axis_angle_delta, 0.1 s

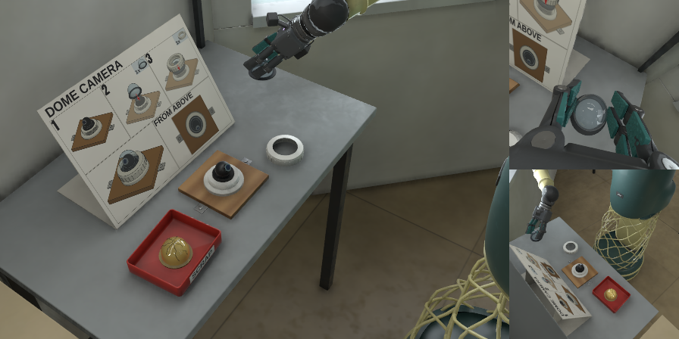R 813 -89 140, 68 15 -71, 22 -98 1, 55. Camera 191 935 1017, 37 -58 -73, -85 -52 -1

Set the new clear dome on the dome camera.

position: -1.1 5.1 0.5; rotation: 0.01 0.00 1.00 3.5; gripper: 5.1
